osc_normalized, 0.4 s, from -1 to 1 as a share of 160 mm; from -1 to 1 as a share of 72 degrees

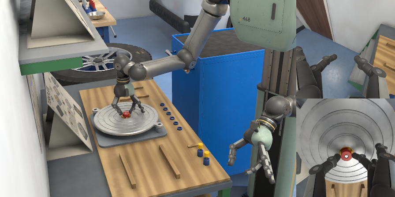R 474 -435 89, 0 0 -100, -94 35 0, 28, tips 0 -22 145, 23 81 144, 0 24 147, -23 78 145. L 527 244 178, 81 2 -59, 3 -100 0, 44, tips 0 32 145, 23 -103 129, 0 -30 146, -23 -103 129. Base. Camera 1358 812 916, -57 -69 -45, -76 65 -4

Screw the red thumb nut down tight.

[0.002, 0.001, 0.001, 0.000, 0.000, 0.160, 0.34, 0.000, -0.045, 0.001, 0.000, 0.101, -0.063, 0.000, 0.051, -0.002, 0.000, 0.114, -0.070, 0.000, 0.000, 0.000, 0.000, 0.000, 0.000, 0.29, 0.000, 0.000, 0.000, 0.000, 0.000, 0.000, 0.000, 0.000, 0.000, 0.000, 0.000, 0.000, 0.000, 0.000, 0.000]
